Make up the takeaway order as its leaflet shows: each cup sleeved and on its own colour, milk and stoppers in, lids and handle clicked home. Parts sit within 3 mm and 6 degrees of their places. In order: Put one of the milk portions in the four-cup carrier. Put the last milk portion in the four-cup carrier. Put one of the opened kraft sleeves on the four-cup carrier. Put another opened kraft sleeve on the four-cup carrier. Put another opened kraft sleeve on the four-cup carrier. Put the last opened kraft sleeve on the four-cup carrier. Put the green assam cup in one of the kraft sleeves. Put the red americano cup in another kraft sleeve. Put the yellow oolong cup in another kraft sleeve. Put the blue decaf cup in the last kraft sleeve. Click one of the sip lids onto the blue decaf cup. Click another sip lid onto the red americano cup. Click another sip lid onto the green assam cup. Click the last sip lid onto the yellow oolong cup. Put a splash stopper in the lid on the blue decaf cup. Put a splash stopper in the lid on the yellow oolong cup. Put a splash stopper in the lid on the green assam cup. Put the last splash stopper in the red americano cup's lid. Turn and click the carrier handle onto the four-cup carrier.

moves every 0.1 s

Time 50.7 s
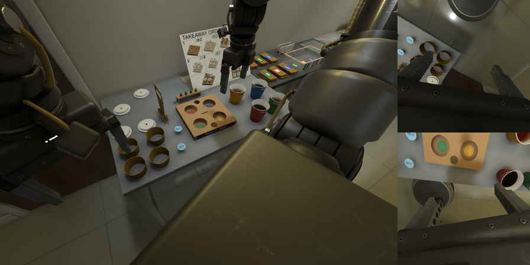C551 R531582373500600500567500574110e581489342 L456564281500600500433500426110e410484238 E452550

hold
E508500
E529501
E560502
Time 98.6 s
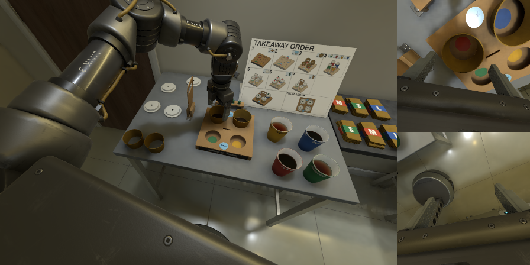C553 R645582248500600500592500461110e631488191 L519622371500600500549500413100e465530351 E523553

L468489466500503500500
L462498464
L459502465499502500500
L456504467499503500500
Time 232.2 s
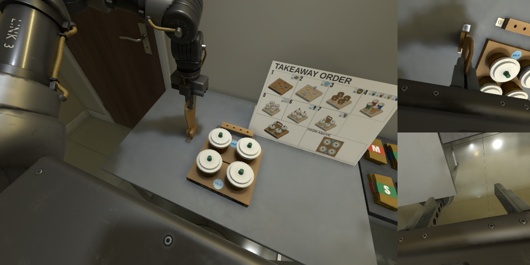C553 R645582248500600500592500461110e631489191 L494601358500600500591500460002e437510347 E523553

L508460490500510500500
L511467487500515500500
L512476485500517501500
L514481484500519501500
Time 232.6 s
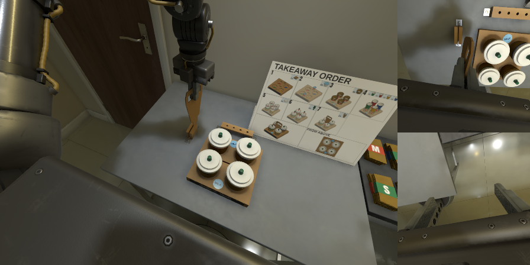C553 R645582248500600500592500461110e632489191 L498587353500600501582500442002e439500342 E523553

L514484484499519500500
L514485484499519500500
L513486484500519500500
L513488484500519500500e511487490
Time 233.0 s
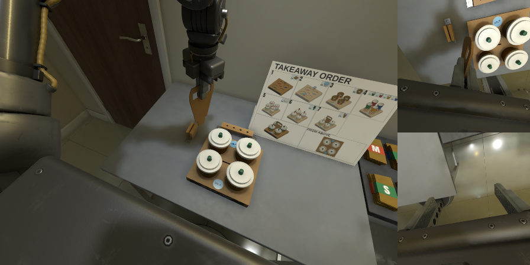C553 R645582248500600500592500461110e631489191 L504581346499600500562501422002e444495339 E523553

L514488483500518500500
L514490484500518500500
L513492484499519500500
L513495484499519500500
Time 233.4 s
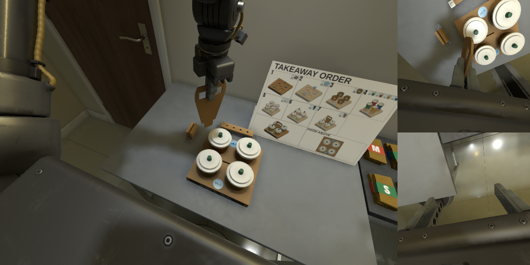C553 R645582248500600500592500461110e631488191 L509576339499600500538501408002e449490335 E523553

L513497484500519500500
L513498484500519500500
L514499483500519499500
L514499484500518499500
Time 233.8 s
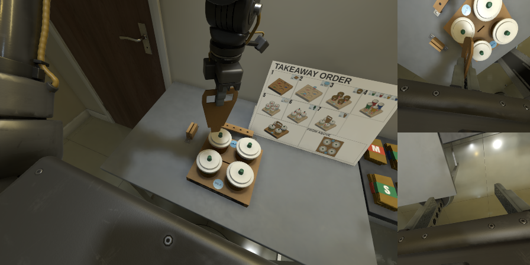C553 R645582248500600500592500461110e631489191 L515575332500600500511500401002e454489333 E523553

L513499484500518500500
L513500484499519500500
L514501484499519500500e515495492
L513502485500518500500
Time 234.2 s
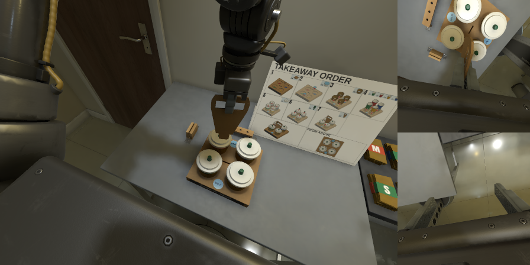C553 R645582248500600500592500461110e631489191 L521575325500600500483500401002e460487330 E523553

L512503486500516500500
L510505488500514500500
L508506490500512500500
L506505493500508499500
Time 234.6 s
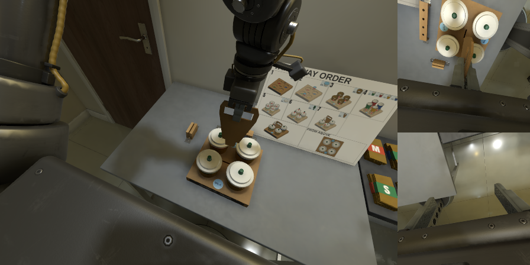C553 R645582248500600500592500461110e631489191 L525577320499600500462500407002e466487328 E523553

L504504495500505500500
L501502497500503500500
hold
hold
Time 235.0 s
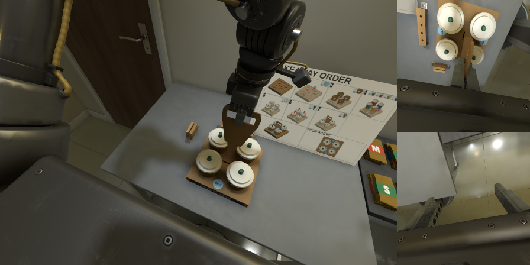C553 R645582248500600500592500461110e631489191 L527578318500600500457500410002e467487328 E523553

hold
L500521501
L500541501
L500547501
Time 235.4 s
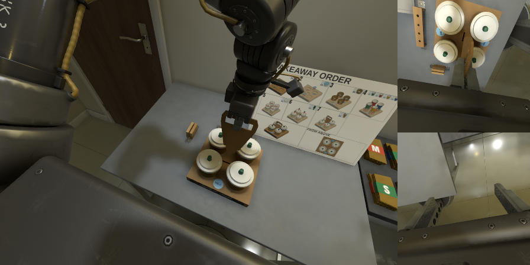C553 R645582248500600500592500461110e632489191 L527587319500600500458500409002e470492332 E523553

L500543501
L500532500
L500522499e508512505
L499513499
